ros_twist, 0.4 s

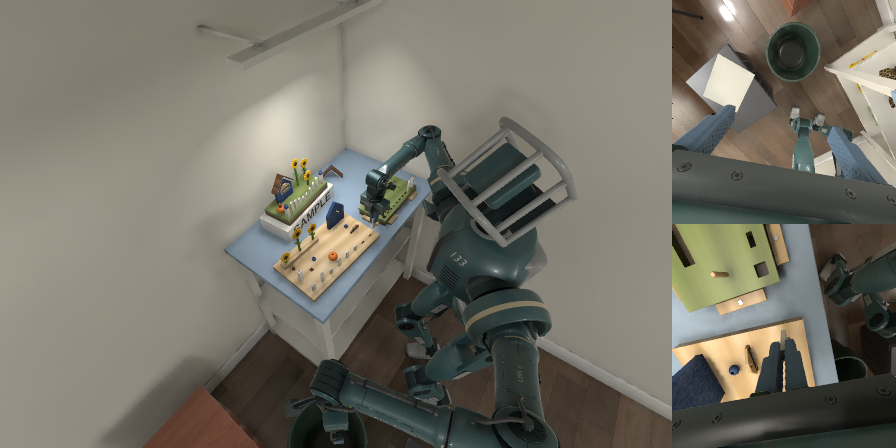R 267 -352 98, 0 1 -100, -69 72 0, 5. L 460 341 239, 0 0 -100, 0 -100 0, 110. Base. Camera 427 508 1060, 0 -66 -75, -100 7 -6

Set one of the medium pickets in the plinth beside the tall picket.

right_twist: {linear: {x: -0.145, y: -0.166, z: 0.010}, angular: {x: -0.02, y: 0.00, z: 0.07}}
right_gripper: {position: 0.000}
left_twist: {linear: {x: 0.000, y: 0.000, z: 0.000}, angular: {x: 0.00, y: 0.00, z: 0.00}}
left_gripper: {position: 0.110}
cmd_vel: {linear: {x: 0.000, y: 0.000}, angular: {z: 0.000}}
